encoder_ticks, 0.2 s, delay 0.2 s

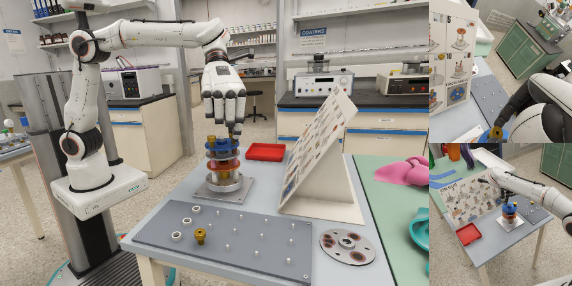R joints -29 15 81 -61 86 51, 653 190 175, 0 -1 -100, 76 -65 0, 7, tips 22 46 176, 23 85 178, 10 62 99, -14 59 89, -31 57 80. Torso joints 378. Base. Camera 1050 -327 373, -64 70 -33, 75 65 -7
1723,2222,2968,1349,3031,2631,7,22,46,176,23,85,178,10,62,99,-14,59,89,-31,57,80,378,0,0,2048

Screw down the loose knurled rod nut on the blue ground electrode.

1723,2222,2967,1350,3034,2630,12,13,42,176,31,87,178,10,62,99,-14,59,89,-30,58,79,378,0,0,2048
